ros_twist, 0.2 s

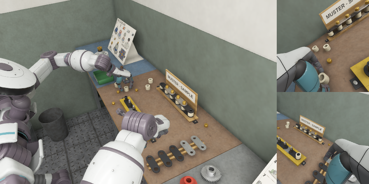R 635 -334 1024, -6 25 -97, 97 26 0, 54, tips 22 7 153, 21 108 155, 9 54 93. L 735 284 874, 1 0 -100, -100 -1 -1, 24, tips 21 -27 153, 22 -89 155, 9 -54 92. Base. Camera 391 -887 1693, 28 77 -58, 91 -41 -10

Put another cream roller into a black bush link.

right_twist: {linear: {x: 0.000, y: 0.000, z: 0.000}, angular: {x: 0.00, y: 0.00, z: 0.00}}
right_gripper: {position: 0.053}
right_thumb: {thumb_x: 0.000, thumb_y: 0.000, thumb_z: 0.000}
right_index: {index_x: 0.000, index_y: 0.000, index_z: 0.000}
right_middle: {middle_x: 0.000, middle_y: 0.000, middle_z: 0.000}
left_twist: {linear: {x: 0.000, y: 0.000, z: 0.000}, angular: {x: 0.00, y: 0.00, z: 0.00}}
left_gripper: {position: 0.018}
left_thumb: {thumb_x: 0.000, thumb_y: -0.028, thumb_z: 0.000}
left_index: {index_x: 0.003, index_y: 0.027, index_z: 0.000}
left_middle: {middle_x: 0.000, middle_y: 0.000, middle_z: 0.000}
cmd_vel: {linear: {x: 0.000, y: 0.000}, angular: {z: 0.00}}
